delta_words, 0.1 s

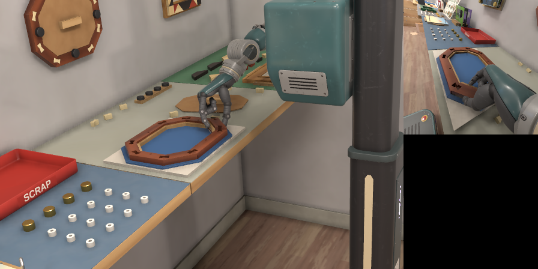R -14 542 1412, 0 91 -42, -96 -12 -27, 19, tips 15 23 124, 15 69 125, 7 45 63, -11 43 56, -22 42 50. Base. Camera 577, -4 38 93, 100 9 0

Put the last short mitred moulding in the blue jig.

R right 1 down 2 away 1 tipaway 0 close 15t500514497i502486497m500500500r500500500l500500500 B500500500
